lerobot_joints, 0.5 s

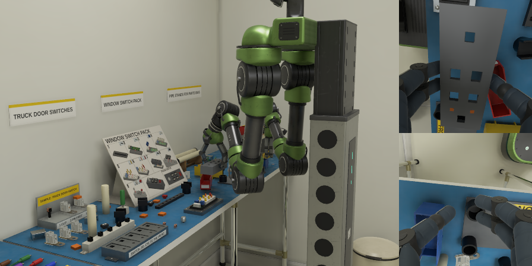R joints 48 -2 134 -18 -95 -158, 300 -519 94, 0 1 -100, -21 98 1, 24, tips 0 -21 146, 12 20 147, -12 20 147. L joints -50 11 124 -30 -107 -145, 388 -69 129, -3 -1 -100, 100 3 -3, 50, tips 0 34 144, 12 -33 147, -12 -34 146. Torso joints 542. Base. Camera -423 1545 545, 47 -87 -16, -88 -48 -1
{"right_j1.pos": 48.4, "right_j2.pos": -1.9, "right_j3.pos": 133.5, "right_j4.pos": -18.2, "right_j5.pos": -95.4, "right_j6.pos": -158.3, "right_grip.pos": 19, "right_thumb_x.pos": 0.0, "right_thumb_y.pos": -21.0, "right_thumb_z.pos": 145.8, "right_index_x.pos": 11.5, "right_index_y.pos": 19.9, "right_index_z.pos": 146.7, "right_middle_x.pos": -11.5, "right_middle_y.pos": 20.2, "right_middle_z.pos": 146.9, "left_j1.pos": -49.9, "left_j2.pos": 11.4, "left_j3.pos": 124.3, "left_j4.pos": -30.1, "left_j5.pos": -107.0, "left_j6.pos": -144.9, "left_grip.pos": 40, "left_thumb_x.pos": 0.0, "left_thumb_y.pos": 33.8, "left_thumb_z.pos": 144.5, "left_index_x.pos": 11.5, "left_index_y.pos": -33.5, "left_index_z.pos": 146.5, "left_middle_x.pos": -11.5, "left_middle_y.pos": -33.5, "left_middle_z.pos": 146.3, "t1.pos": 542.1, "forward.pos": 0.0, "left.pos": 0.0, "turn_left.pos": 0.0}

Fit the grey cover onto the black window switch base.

{"right_j1.pos": 48.5, "right_j2.pos": -1.9, "right_j3.pos": 133.5, "right_j4.pos": -18.1, "right_j5.pos": -95.3, "right_j6.pos": -158.4, "right_grip.pos": 19, "right_thumb_x.pos": 0.0, "right_thumb_y.pos": -21.0, "right_thumb_z.pos": 145.7, "right_index_x.pos": 11.5, "right_index_y.pos": 19.5, "right_index_z.pos": 147.0, "right_middle_x.pos": -11.5, "right_middle_y.pos": 20.3, "right_middle_z.pos": 146.9, "left_j1.pos": -36.2, "left_j2.pos": -1.7, "left_j3.pos": 140.2, "left_j4.pos": -22.6, "left_j5.pos": -105.3, "left_j6.pos": -155.2, "left_grip.pos": 28, "left_thumb_x.pos": 0.0, "left_thumb_y.pos": 12.5, "left_thumb_z.pos": 139.1, "left_index_x.pos": 11.5, "left_index_y.pos": -15.5, "left_index_z.pos": 142.6, "left_middle_x.pos": -11.5, "left_middle_y.pos": -16.6, "left_middle_z.pos": 143.0, "t1.pos": 542.1, "forward.pos": 0.0, "left.pos": 0.1, "turn_left.pos": 0.0}
